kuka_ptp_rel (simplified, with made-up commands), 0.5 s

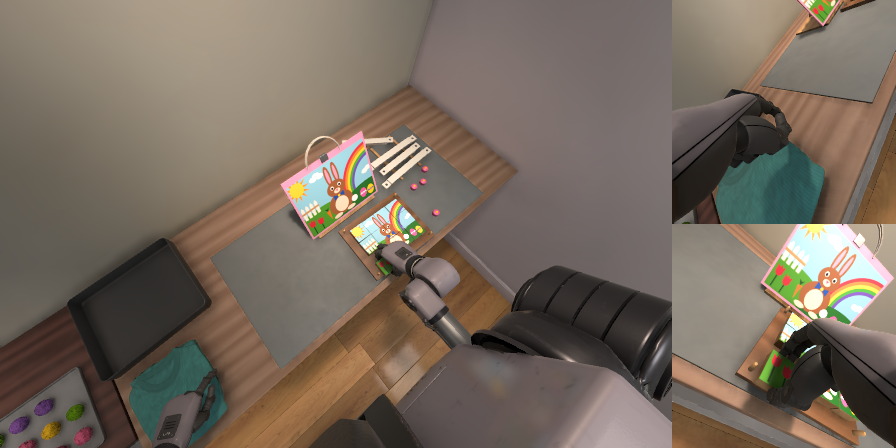R joints -45 -2 131 -2 -49 1, 230 -267 50, 0 1 -100, 100 -4 0, 46, tips 15 16 124, 23 76 125, 5 76 125, -12 42 56, -28 40 51. L joints -50 51 133 30 -37 3, 260 330 94, -1 0 -100, -85 53 1, 0, tips 33 -78 94, 26 -110 122, 5 -40 64, -11 -37 58, -27 -36 54. Torso joints 600. Base. Head -39 69. Camera 203 -35 828, 28 -23 -93, -63 -77 0

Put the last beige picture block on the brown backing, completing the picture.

R: PTP_REL {A1 0.06, A2 0.73, A3 -1.11, A4 0.13, A5 1.04, A6 0.69}
R: GRIP(30.6)
R: SET_thumb({thumb_x 0.0, thumb_y -9.0, thumb_z 2.0})
R: SET_index({index_x 0.9, index_y 4.3, index_z 1.6})
R: SET_middle({middle_x 0.0, middle_y 4.5, middle_z 1.5})
L: PTP_REL {A1 -0.10, A2 0.21, A3 -0.03, A4 -0.08, A5 0.17, A6 0.21}
